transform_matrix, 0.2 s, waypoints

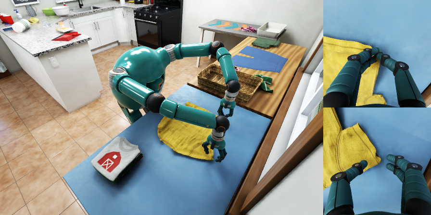R 691 -132 819, 4 -1 -100, 100 6 4, 43, tips 0 -31 145, 12 29 147, -12 29 147. L 601 171 822, 0 1 -100, 99 11 0, 0, tips 0 6 146, 12 -3 148, -12 -5 148. Base. Camera 822 -640 1574, -52 54 -66, 73 68 -3
right matrix: -0.057 0.997 0.044 0.691 0.998 0.057 -0.007 -0.132 -0.010 0.043 -0.999 0.819; gripper: 0.043; thumb: 0.000 -0.031 0.145; index: 0.012 0.029 0.147; middle: -0.012 0.029 0.147
left matrix: -0.106 0.994 0.003 0.601 0.994 0.106 0.007 0.171 0.006 0.004 -1.000 0.822; gripper: 0.000; thumb: 0.000 0.006 0.146; index: 0.012 -0.003 0.148; middle: -0.012 -0.005 0.148
base: 0.000 0.000 0.000

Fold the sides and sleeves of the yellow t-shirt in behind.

right matrix: -0.040 0.999 0.025 0.689 0.999 0.040 -0.013 -0.129 -0.014 0.024 -1.000 0.818; gripper: 0.041; thumb: 0.000 -0.029 0.146; index: 0.012 0.028 0.147; middle: -0.012 0.028 0.147
left matrix: -0.107 0.994 0.003 0.601 0.994 0.107 0.007 0.171 0.006 0.004 -1.000 0.822; thumb: 0.000 -0.021 0.130; index: 0.012 0.019 0.135; middle: -0.012 0.017 0.136
